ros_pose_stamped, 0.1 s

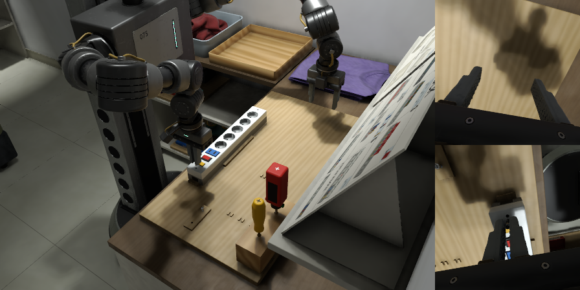R 384 -196 865, 0 0 -100, -100 5 0, 8. L 604 242 875, 0 0 -100, 100 -5 0, 72. Base. Camera 971 -884 1659, -45 62 -64, 84 54 -7
right_pose: {position: {x: 0.3836, y: -0.1959, z: 0.8650}, orientation: {x: -0.689, y: 0.724, z: 0.000, w: 0.000}}
right_gripper: {position: 0.0079}
left_pose: {position: {x: 0.6039, y: 0.2422, z: 0.8750}, orientation: {x: 0.725, y: 0.689, z: 0.002, w: 0.001}}
left_gripper: {position: 0.0724}
base: {forward: 0.0000, left: 0.0000, turn_left: 0.000}

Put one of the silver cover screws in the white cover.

right_pose: {position: {x: 0.3835, y: -0.1960, z: 0.8614}, orientation: {x: -0.689, y: 0.724, z: -0.004, w: 0.011}}
right_gripper: {position: 0.0000}
left_pose: {position: {x: 0.6035, y: 0.2423, z: 0.8750}, orientation: {x: 0.725, y: 0.689, z: 0.002, w: 0.001}}
